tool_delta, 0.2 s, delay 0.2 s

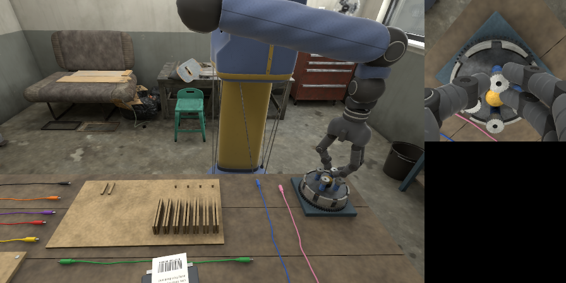R 397 462 533, 1 100 -1, 67 -1 -74, 11, tips 0 -17 176, 15 17 178, -15 16 178. Base. Camera 579, 1 57 82, 100 -1 0

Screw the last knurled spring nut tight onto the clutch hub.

R501501500500499535489t500506498i500494498m500494498 B500500500
